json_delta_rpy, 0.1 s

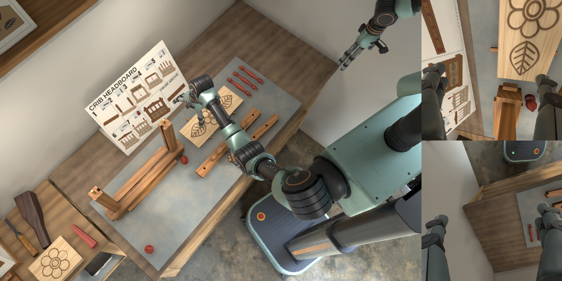R 381 -352 337, 0 0 -100, 0 100 0, 126, tips 0 -75 146, 12 74 147, -12 74 147. L 629 255 130, 16 18 -97, -96 -20 -20, 126, tips 0 75 146, 12 -74 146, -12 -74 147. Base. Camera 59 531 1415, 30 -20 -93, -56 -83 0

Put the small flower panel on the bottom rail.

{"left": {"position": {"x": -9.0, "y": -13.3, "z": -8.9}, "rotation": {"roll": -2.0, "pitch": 2.1, "yaw": 0.4}}}
